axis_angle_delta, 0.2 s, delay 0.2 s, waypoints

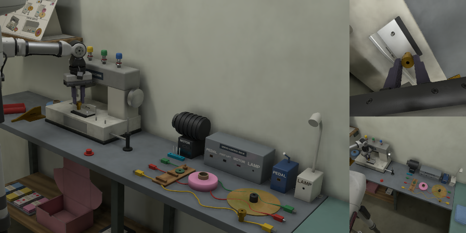R 801 67 128, 1 0 -100, -83 55 -1, 24. Base. Camera -691 -1049 708, 86 38 -33, 42 -91 5

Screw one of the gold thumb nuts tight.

position: -0.1 -0.1 0.0; rotation: 0.00 0.00 -1.00 56.0; gripper: 1.4
base: 0.0 0.0 0.0
